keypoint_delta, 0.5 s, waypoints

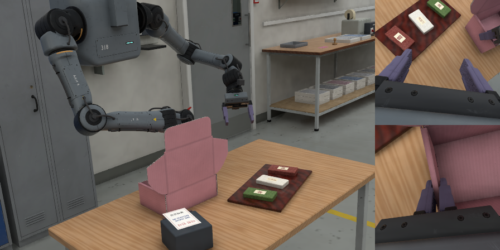R 2 653 1571, 23 93 -29, -78 0 -63, 13. L 182 515 1763, 5 72 -70, -100 0 -7, 94. Base. Camera 1502, -2 28 96, 100 6 0

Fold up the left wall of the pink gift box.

R517500497517500505467500482 L500500500 B500500500
